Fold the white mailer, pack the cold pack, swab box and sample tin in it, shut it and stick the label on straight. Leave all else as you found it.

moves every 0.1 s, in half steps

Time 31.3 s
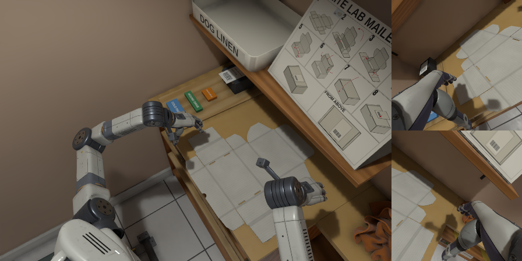C555 R559721337500600500587500550096t515488623i521606624m504606625r487607622l472604602e541697245 L473747416500600500413500450096t515512623i521394624m504394625r487393622l472396602e379738406

hold
Lm500502500
Li498500500m500519499r500511501l500502501
Li496500500m500544485r500542494l502524507
Li495500500m502554462r502563467l506554496
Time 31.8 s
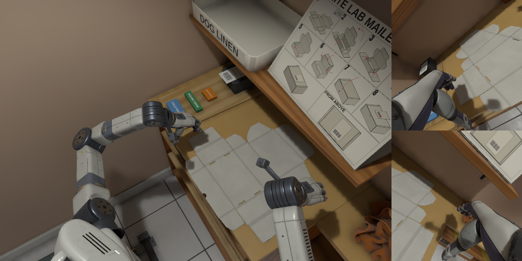C555 R559721337500600500587500550096t515488623i521606624m504606625r487607622l472604602e541697245 L473747416500600500413500450085t515512623i518395624m504429617r487424620l473412608e379738406

Lm502540457r503550448l507560468
Li498500500m502517470l505537455
Ll501510465
Lm500501494l500500486
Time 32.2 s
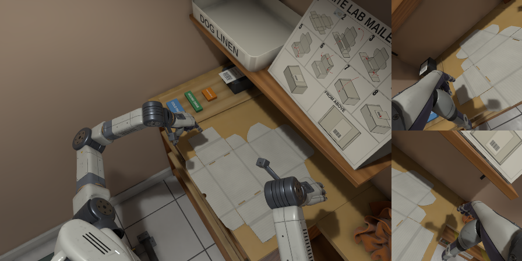C555 R559721337500600500587500550096t515488623i521606624m504606625r487607622l472604602e541697245 L473747416500600500413500450072t515512623i515395624m506457578r490461571l478462564e379738406

Lm500500495r500499495l500499494
Rm500498500
Ri498500500m500481499r500489501l500498501 Lr500500498
Ri496500500m500456485r500458494l502476507 Lr500500499
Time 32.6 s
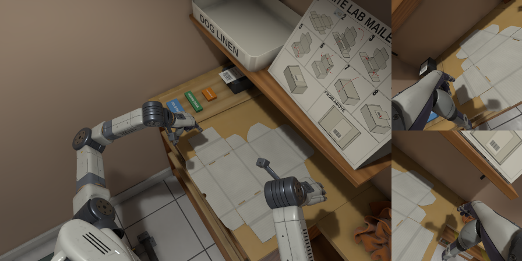C555 R559721337500600500587500550096t515488623i520606624m504593625r487599622l472602603e541697245 L473747416500600500413500450072t515512623i515394624m506457574r490460567l479461560e379738406

Ri495500500m502445462r502437467l506446496
Rm502460457r503450448l507440468
Ri498500500m502483470l505463455
Rr501497480l501490465
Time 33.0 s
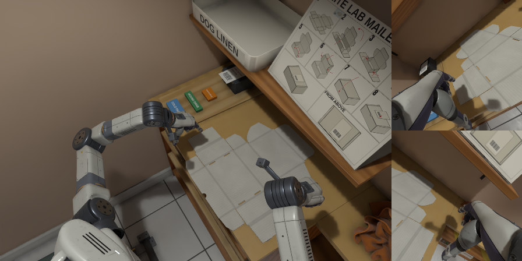C555 R559721337500600500587500550071t515488623i516605624m506543580r490539572l479538570e541697245 L473747416500600500413500450072t515512623i515394624m506457574r490460566l479461560e379738406

Rm500499494l500500486
Rt500501500i500499500m500500495r500501495l500501494 Lt500499500i500501500
R487500492t500512501i500489501 L507488483t500488501i500511501
R463500479t500515501i500487501 L520470456t500488501i500513501
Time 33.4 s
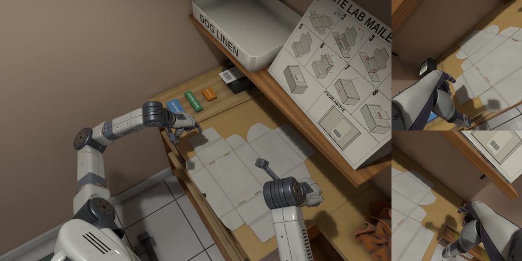C555 R557721336500600500587500550061t515495624i515598625m506543574r490540566l479539560e541697244 L474746414500600500413500450061t515505624i515402625m506457574r490460566l479461560e380739406

R446500469t500513499i500485495 L532454435t500487499i500515495
R443500465t500511493i500486487 L537448427t500489493i500514487
R456500472t500513484i500487483 L528458443t500487486i500513484e571496513
R475500486t501510485i501490489 L515478470t501489485i501510489
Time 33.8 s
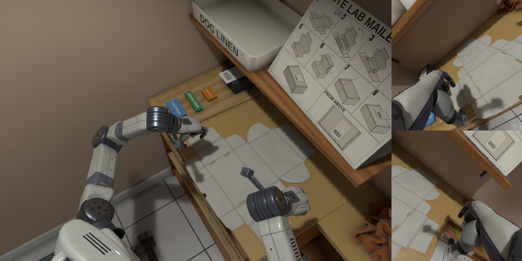C555 R548721330500600500587500550032t516513613i516578610m506543574r490540566l479539560e542697239 L480737402500600500413501450034t516488614i516422610m506457574r490460566l479461560e396741409

Rt501510489i501491495 Lt501489489i501510495
Rt500504498i500500499 Lt500495497i500499500
Rt500511497i501490497m500500498r500500498l500500498 Lt500492497i501507497m500500499r500500498l500500499
Rt500504499i500497500m500501500r499500500l501500500 L500500500t500496499i500503499m500500501r499500500l501500500
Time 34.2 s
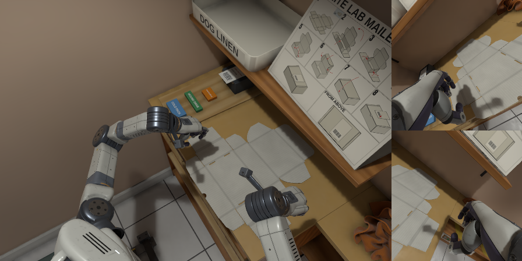C555 R548721330500600500587500550018t516523607i517569607m506543573r490540565l478539559e542696239 L480737402500600500413500450021t516478607i517429607m506457574r490460565l478461559e397740410

Rm500500501r500500501 Lt501497499m500500501r500500501
R500498500m500500501r500500501l500500501 L500498500i500500501r500500501
R500490500t500501500i500496499e500490500 L500490500t500499499i500504499m500500499e500490500
R500476500t500498500i500501500e500476500 L500476500t501491497i502511496m500500497r500500497l500500498e500476500
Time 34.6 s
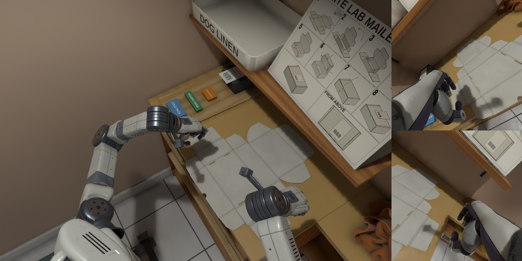C555 R548720330500600500587500550017t516524606i517568607m506543574r490540566l478539560e542696239 L480736402500600500413500450017t517476606i517432607m506457574r490460566l479461560e397739410

R500460500t501500500i500501500e500460500 L500460500t500499500i500499500m501500500r500499500l499500500e500462500
R500446500e498450501 L500446500t500502501m500500501r500500501l500500501e506452501
R500442500t500501500e498448501 L500442500l500500501e508450501
R500448500e498452501 L500448500e504452502
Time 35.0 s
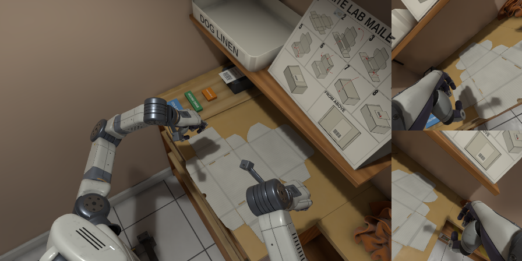C555 R548710330500600500587500550018t517524606i517570607m506543574r490540566l478539560e542687239 L480726402500600500413500450018t517476606i517430607m506457574r490460566l479461560e398731410

R500456500e500458500 L500458500e500456500
R500460500e500458500 L500460500e497458500
R500458500e500458500 L500458500e499458498
R500458500e500456500 L500456500e499456498
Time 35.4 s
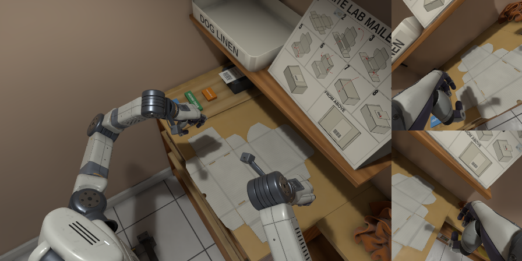C555 R547702330500600500587500550018t517524606i517570607m506543574r490540566l478539560e542679239 L480717402500600500413500450018t517476606i517430607m506457574r490460566l478461560e398723410

R500454500e500454500 L500454500e500454500
R500456500e500454500 L500456500e500454500
R500456500e500454500 L500456500e500454500
R500464500e502460499 L500464500e494458499
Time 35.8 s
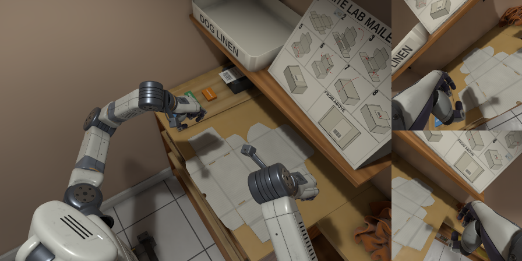C555 R547693330500600500587500550018t517524606i517570607m506543574r490540566l478539560e542670239 L480709402500600500413500450018t517476606i517430607m506457574r490460566l478461560e398714410

R500476500e503470498 L500476500e492468499
hold
R500500500 L500500500
hold
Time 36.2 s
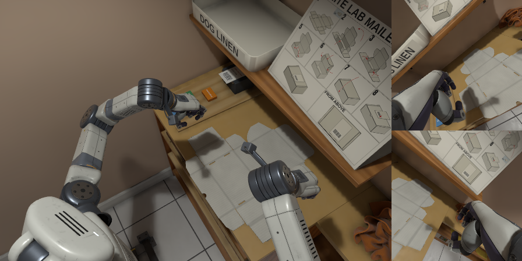C555 R547691330500600500587500550018t517524606i517570607m506543574r490540566l478539560e542666239 L480707402500600500413500450018t517476606i517430607m506457574r490460566l478461560e397710410

hold
hold
B500501501
B500509505
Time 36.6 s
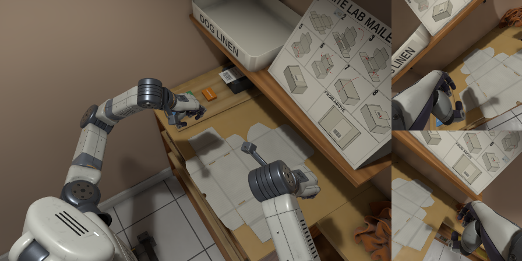C555 R547691331500600500587500550018t517524606i517570607m506543574r490540566l478539560e542667239 L480707402500600500413500450018t517476606i517430607m506457574r490460566l478461560e396710410

B500524513
B500540522
B501551529
B502555532
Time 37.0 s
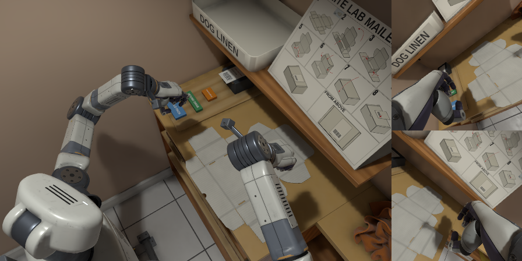C555 R534691354500600500583500556018t517524606i517570607m506543574r490540566l478539560e536667258 L462707421500600500417500444018t517476606i517430607m506457574r490460566l478461560e382710420

B503554531
B504544525
B503529517
B502513508
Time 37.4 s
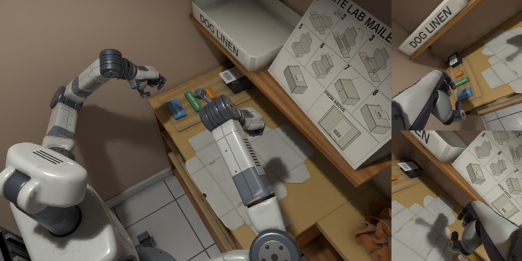C555 R521691378500600499579500561018t517524606i517570607m506543574r490540566l478539560e528666285 L444707439501600500421500439018t517476606i517430607m506457574r490460566l478461560e362710434

hold
hold
hold
hold
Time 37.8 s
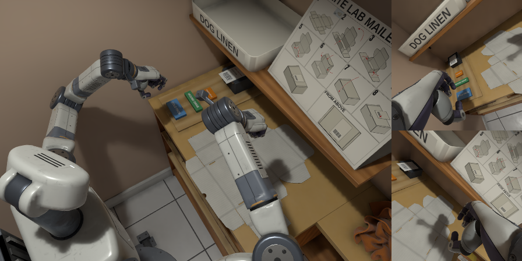C555 R522691376500600500579500561018t517524606i517570607m506543574r490540566l478539560e528666285 L445707437500600500421500439018t517476606i517430607m506457574r490460566l478461560e362710435

hold
hold
hold
hold
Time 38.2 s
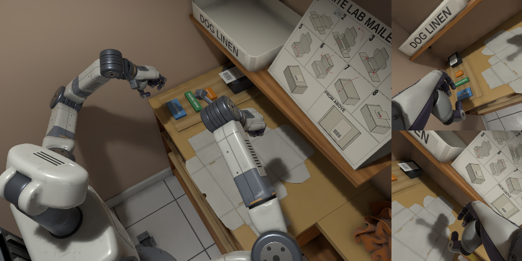C555 R522691376500600500579500561018t517524606i517570607m506543574r490540566l478539560e528666285 L445707438500600500421500439018t517476606i517430607m506457574r490460566l478461560e361710435

hold
hold
E498500
E481498
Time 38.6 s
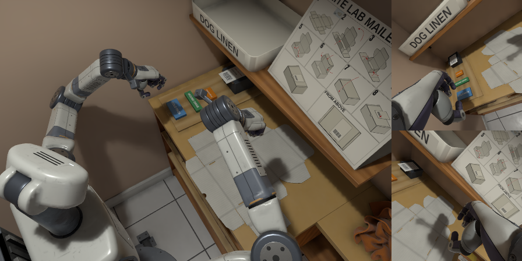C555 R521691376500600500579500561018t517524606i517570607m506543574r490540566l478539560e528666285 L445707438500600500421500439018t517476606i517430607m506457574r490460566l478461560e361710435

E453496
E424493
E410492
E419492
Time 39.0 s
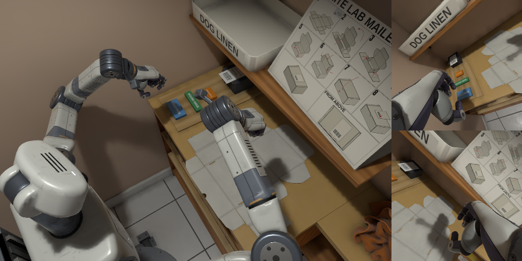C555 R522691376500600500579500561018t517524606i517570607m506543574r490540566l478539560e528666285 L445707438500600500421500439018t517476606i517430607m506457574r490460566l478461560e361710435

E447495
hold
hold
hold
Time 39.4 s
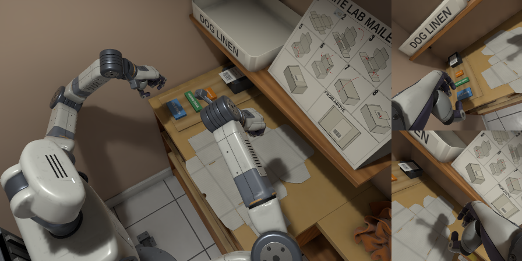C555 R522691376500600500579500561018t517524606i517570607m506543574r490540566l478539560e528666285 L445707438500600500421500439018t517476606i517430607m506457574r490460566l478461560e361710435

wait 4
R496502502502500501500
R491506505505500506500
R481512511509500515500
R472518516513500523500e505514496
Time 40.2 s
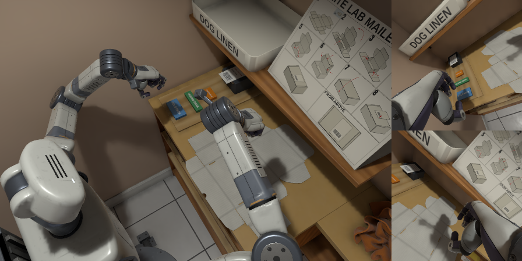C555 R520692378496600503579502561018t517524606i517570607m506543574r490540566l478539560e529668285 L445707438500600500421500439018t517476606i517430607m506457574r490460566l478461560e361710435

R463522522517500531500e506514492
R451524525521502539500e507518490
R439522526523504548500e510528490
R430518529526506558500e511534489
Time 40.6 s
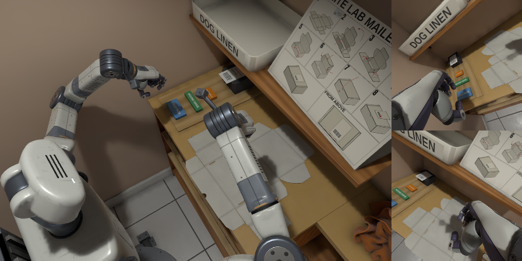C555 R510696383472595515578513561018t517524606i517570607m506543574r490540566l478539560e530671284 L445707438500600500421500439018t517476606i517430607m506457574r490460566l478461560e361710435

R422512529528510569500e512538484
R416502527527514579500e511542486
R413488521525516589500e512546481
R414474520523520598500e511550479
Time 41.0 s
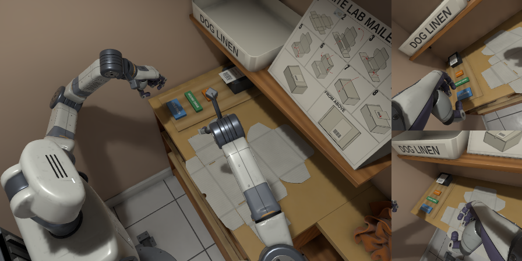C555 R492696388433566534570540559018t517524606i517570607m506543574r490540566l478539560e532679281 L445707438500600500421500439018t517476606i517430607m506457574r490460566l478461560e361710435

R422460516518524607500e511556476
R437446510514526619500e508558476
R455434506508528627500e508556470
R480428500502528635500e505558471
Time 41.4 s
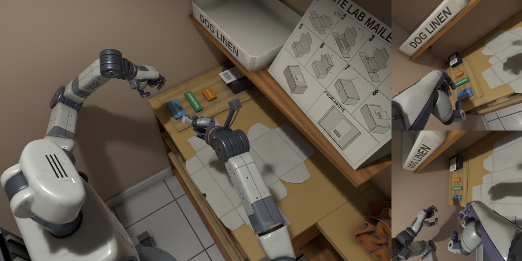C555 R479684392414501551534576556018t517524606i517570607m506543574r490540566l478539560e534689277 L445707438500600500421500439018t517476606i517430607m506457574r490460566l478461560e361710435

R507426498496528640500e504560465
R536434495491528647500e500566467
R563446493488526650500e498564463
R587466489486526653500e496560459
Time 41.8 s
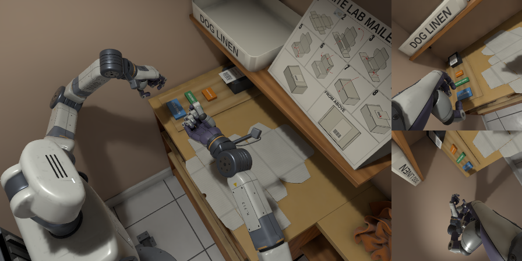C555 R485669392458438567465579551018t517524606i517570607m506543574r490540566l478539560e534700270 L445707438500600500421500439018t517476606i517430607m506457574r490460566l478461560e361710435

R605492485483524656500
R616520481483522656500
R621548477483522653500
R619574470485524650500e487548457
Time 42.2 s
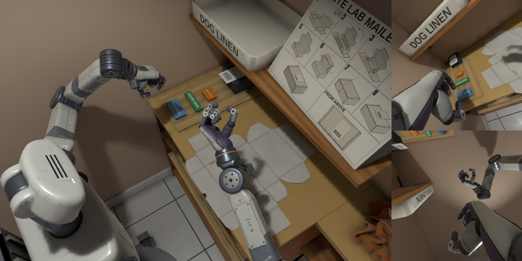C555 R510671389537445575418519554018t517524606i517570607m506543574r490540566l478539560e533711262 L445707438500600500421500439018t517476606i517430607m506457574r490460566l478461560e361710435

R611600464488528647500e487544455
R598620454490532644500e484542458
R579634447491534637500e483540459
R562644439490538628500e483534459
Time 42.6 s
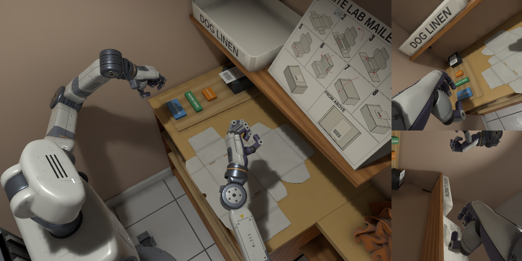C555 R531695380575510565446453569018t517524606i517570607m506543574r490540566l478539560e530719254 L445707438500600500421500439018t517476606i517430607m506457574r490460566l478461560e361710435

R542644432491540617500e482530461
R526642427490544608500e482526464
R510634425490544598500e483522467
R497626422489546587500e485518471
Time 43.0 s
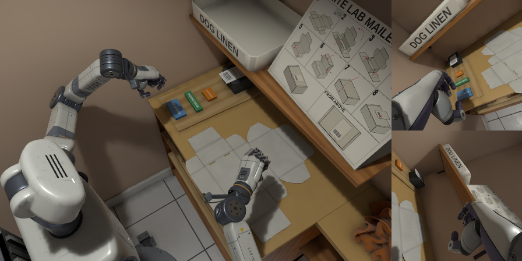C555 R536725366561567543509440579018t517524606i517570607m506543574r490540566l478539560e527724246 L445707438500600500421500439018t517476606i517430607m506457574r490460566l478461560e361710435

R487614422487544576500e486516472
R482598425487542566500e487514477
R479584429486540557500e489512479
R477570435486536547500e489508481
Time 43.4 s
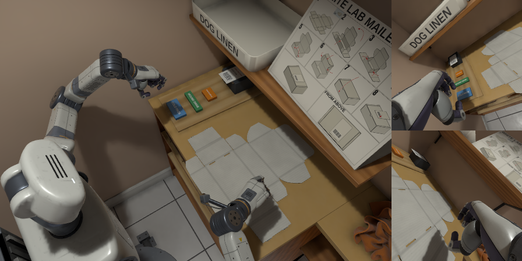C555 R532746350533592523555461574018t517524606i517570607m506543574r490540566l478539560e524727241 L445707438500600500421500439018t517476606i517430607m506457574r490460566l478461560e361710435

R477556442486530537500e491506485
R478546453490526530500e493506490
R482532464491520521500
R490522474493514515500
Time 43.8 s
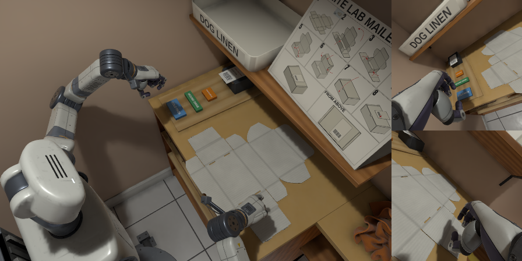C555 R527755340515598512574480564018t517524606i517570607m506543574r490540566l478539560e522728238 L445707438500600500421500439018t517476606i517430607m506457574r490460566l478461560e361710435

R494512485
R496504495498502503500
hold
hold
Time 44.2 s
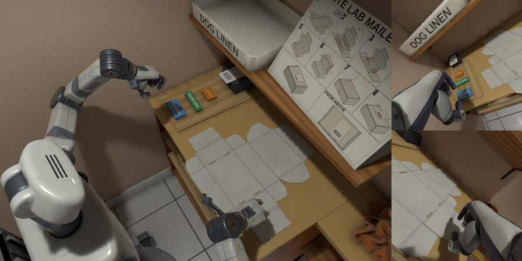C555 R526757338512599510577484562018t517524606i517570607m506543574r490540566l478539560e522728238 L445707438500600500421500439018t517476606i517430607m506457574r490460566l478461560e361710435

hold
hold
L513508503497502500500
L538522506493504500500
L570544511488508499500e548518504
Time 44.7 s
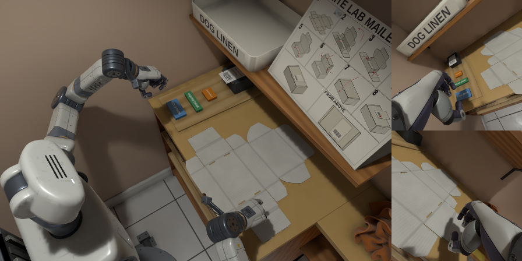C555 R526757338512599510577484562018t517524606i517570607m506543574r490540566l478539560e522728238 L448708439500600498420499440018t517476606i517430607m506457574r490460566l478461560e364711435

L603568511484510501500e568524504
L631592507485514503500e587530501
L648612498488516506500e604534496
L655626485492516507500e611532490
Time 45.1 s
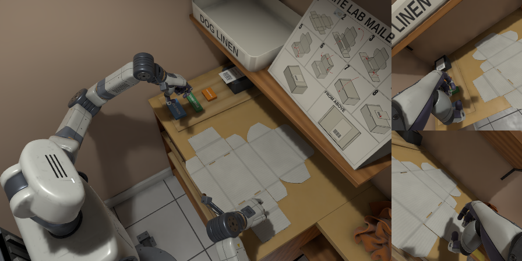C555 R526757338512599510577484562018t517524606i517570607m506543574r490540566l478539560e522728238 L470724440497599488415492448018t517476606i517430607m506457574r490460566l478461560e380717436

L649632473498518509500e611526484
L634628467504518511500e605522478
L612612465507516510500e594514476
L587592469510514507500e575510477
